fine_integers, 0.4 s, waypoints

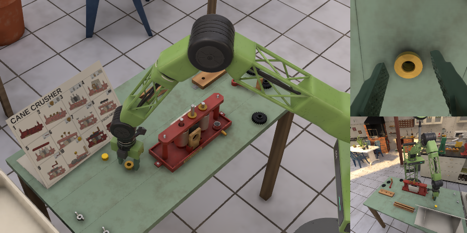R 922 24 20, 0 0 -100, -96 27 0, 56. Base. Camera 585 1069 1499, 10 -66 -74, -99 -16 1
92193,2353,2047,18970,-25036,35,5604,0,0,0

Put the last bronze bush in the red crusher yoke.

92183,2384,1708,18859,-25120,36,2204,-7,-5,-1
